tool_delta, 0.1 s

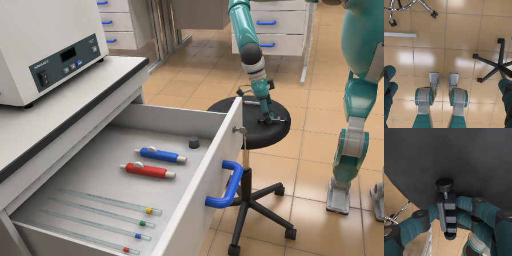R 216 589 947, 25 95 -19, 20 14 97, 20, tips 0 -20 145, 12 18 145, -12 18 146. L 517 363 662, 0 100 0, -93 0 36, 126, tips 0 75 145, 12 -74 147, -12 -74 147. Camera 1170, -5 54 84, 100 9 0

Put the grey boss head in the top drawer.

R500499494500500500483t500515493i500490497m500488495 L500500500
